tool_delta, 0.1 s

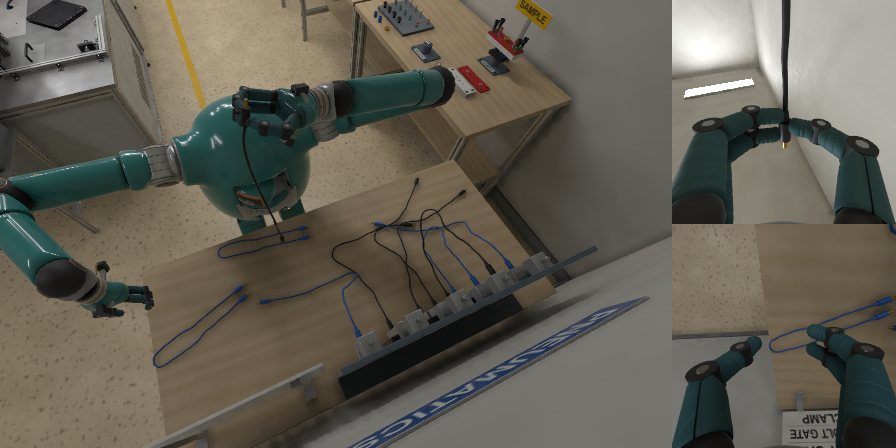R -508 798 175, 0 100 -1, 92 1 40, 50, tips 0 -34 146, 12 33 147, -12 33 147. L -140 343 365, -64 -39 -67, 73 -1 -69, 5, tips 0 13 129, 12 -8 130, -12 -10 130. Base. Camera 974, 2 88 47, 100 -2 0

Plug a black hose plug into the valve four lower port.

R500499500500500500501t500500500i500500500m500500500 L500500501500500500495t500487491i500510494m500512493 B500499500
